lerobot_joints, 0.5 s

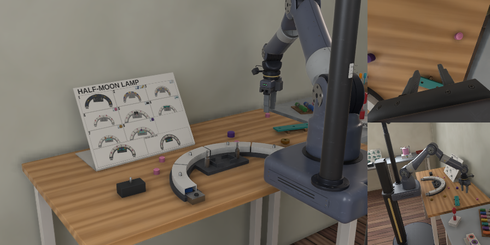R joints 26 59 62 0 60 -49, 571 -246 78, -1 1 -100, 39 -92 -1, 47. Torso joints 581. Base. Camera -697 984 612, 80 -51 -32, -55 -84 -1
{"j1.pos": 25.8, "j2.pos": 58.7, "j3.pos": 62.3, "j4.pos": 0.4, "j5.pos": 59.5, "j6.pos": -48.8, "grip.pos": 43, "t1.pos": 580.5, "forward.pos": 0.0, "left.pos": 0.0, "turn_left.pos": 0.0}

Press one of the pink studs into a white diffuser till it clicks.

{"j1.pos": 28.0, "j2.pos": 77.7, "j3.pos": 26.6, "j4.pos": 0.3, "j5.pos": 75.8, "j6.pos": -50.8, "grip.pos": 43, "t1.pos": 580.6, "forward.pos": 0.2, "left.pos": -0.2, "turn_left.pos": 0.0}
